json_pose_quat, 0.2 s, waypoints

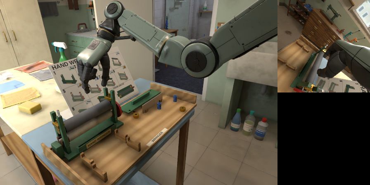R 581 -410 1012, 9 -6 -99, 78 62 3, 34, tips 19 21 149, 20 95 150, 8 52 89, -13 48 79. Base. Camera 540 224 1282, -16 -88 -45, -98 20 -4
{"arm": {"position": [0.581, -0.410, 1.012], "rotation": [0.053, 0.433, 0.900, -0.010], "gripper": 0.034, "thumb": [0.019, 0.021, 0.149], "index": [0.020, 0.095, 0.150], "middle": [0.008, 0.052, 0.089], "ring": [-0.013, 0.048, 0.079]}, "base": [0.000, 0.000, 0.000]}

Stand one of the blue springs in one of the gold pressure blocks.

{"arm": {"position": [0.526, -0.440, 0.993], "rotation": [0.039, 0.431, 0.901, -0.010], "gripper": 0.021, "thumb": [0.019, 0.030, 0.149], "index": [0.020, 0.084, 0.150]}}
